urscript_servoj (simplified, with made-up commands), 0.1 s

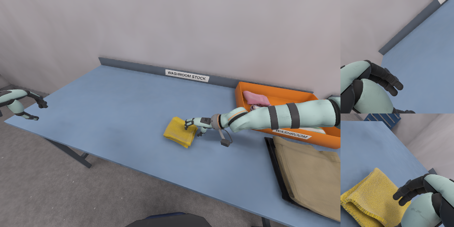R joints 100 79 -110 121 54 -8 38, 484 -152 854, 13 21 -97, 53 81 25, 51, tips 12 7 105, 18 71 105, 3 71 105. L joints 83 115 -70 122 92 -49 54, 500 402 1013, 18 0 -98, -98 1 -18, 36, tips 13 -15 105, 17 -63 105, 3 -63 105. Torso joints 178. Base. Head -6 34. Camera 190 -8 1295, 68 -8 -73, -10 -100 2
right: servoj([1.7408, 1.3805, -1.9239, 2.1156, 0.9466, -0.1314, 0.6705])
right: rq_move(93)
right: set_thumb([0.012, 0.007, 0.105])
right: set_index([0.018, 0.071, 0.105])
right: set_middle([0.003, 0.071, 0.105])
left: servoj([1.4502, 2.0022, -1.2173, 2.1209, 1.6028, -0.8616, 0.9419])
left: rq_move(143)
left: set_thumb([0.013, -0.015, 0.105])
left: set_index([0.017, -0.063, 0.105])
left: set_middle([0.003, -0.063, 0.105])
set_torso([0.178])
set_base([0.000, 0.000, 0.0000])
set_head([-0.0985, 0.6013])

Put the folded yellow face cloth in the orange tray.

right: servoj([1.7855, 1.3143, -1.9776, 2.0824, 0.9919, -0.1761, 0.6806])
right: rq_move(94)
right: set_thumb([0.012, 0.008, 0.104])
left: rq_move(141)
left: set_index([0.017, -0.064, 0.105])
set_base([0.000, 0.000, -0.0001])
